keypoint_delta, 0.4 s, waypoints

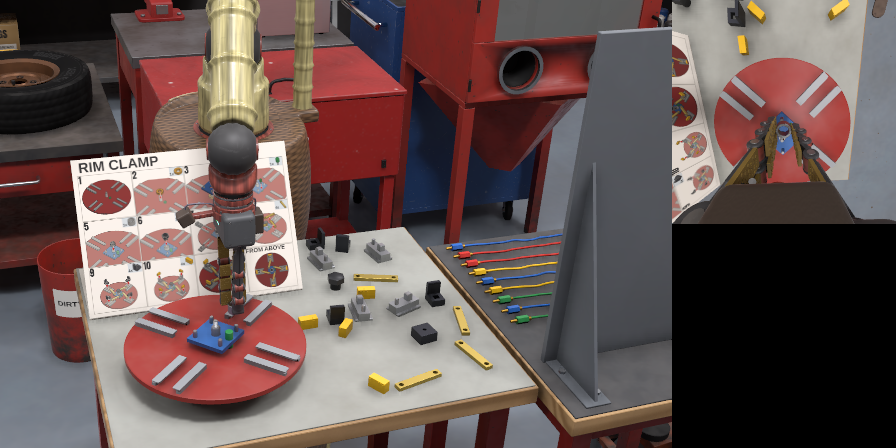R -132 897 1405, 1 100 0, 33 0 -95, 23. Base. Camera 1041, 2 47 88, 100 -4 0

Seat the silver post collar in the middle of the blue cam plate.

R465508492504501492498501509
